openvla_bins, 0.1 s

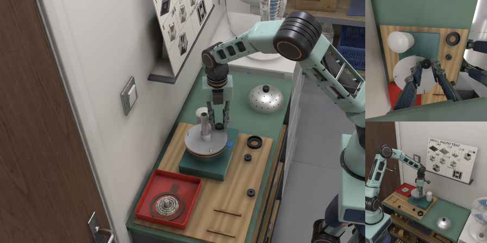R 123 4 1671, 8 71 69, 100 -5 -7, 26. Base. Camera 2188, -8 -71 -70

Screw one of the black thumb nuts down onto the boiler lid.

128 128 128 131 159 159 0 128 128 128
